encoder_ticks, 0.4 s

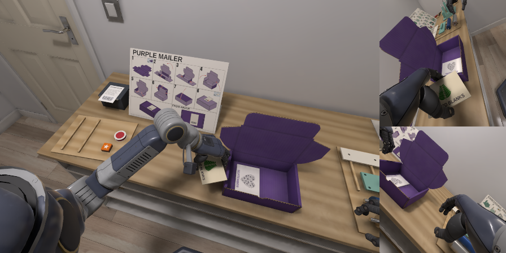R joints 96 5 -30 118 58 -101 -57, 339 -377 138, 30 8 -95, 92 25 31, 39, tips 15 20 124, 24 74 126, 6 74 125, -10 41 67, -21 39 60. L joints 43 34 -71 109 48 -82 -17, 411 41 107, -1 1 -100, -47 88 1, 74, tips 15 -4 125, 24 -94 126, 7 -92 125, -10 -43 56, -22 -42 51. Torso joints 600. Base. Head 16 50. Camera 107 21 657, 62 18 -77, 28 -96 0
3136,2110,1710,3393,2712,903,1397,39,15,20,124,24,74,126,6,74,125,-10,41,67,-21,39,60,2533,2437,1236,3290,2589,1120,1854,74,15,-4,125,24,-94,126,7,-92,125,-10,-43,56,-22,-42,51,600,0,0,2048,2230,2616

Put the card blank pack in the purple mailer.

3136,2110,1711,3392,2714,902,1397,39,15,20,124,24,74,126,6,74,125,-10,41,67,-21,39,59,2289,2570,1300,3090,2762,1174,1691,59,16,-14,125,23,-87,127,7,-89,125,-10,-44,56,-21,-41,52,600,0,0,2048,2230,2616
